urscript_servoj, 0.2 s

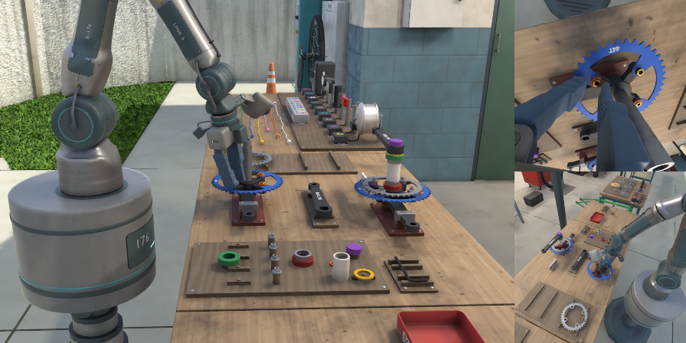R joints -11 8 142 20 21 4, 381 97 76, 15 15 -98, 19 96 18, 24. Torso joints 159. Base. Camera 756 -1114 513, -25 92 -32, 97 26 0
servoj([-0.1864, 0.1337, 2.4761, 0.3471, 0.3722, 0.0781])
rq_move(188)
set_torso([0.159])
set_base([0.000, 0.000, 0.0000])

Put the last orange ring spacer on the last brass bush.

servoj([-0.1813, 0.0928, 2.4626, 0.3085, 0.4252, 0.1156])
set_base([0.000, 0.000, 0.0001])
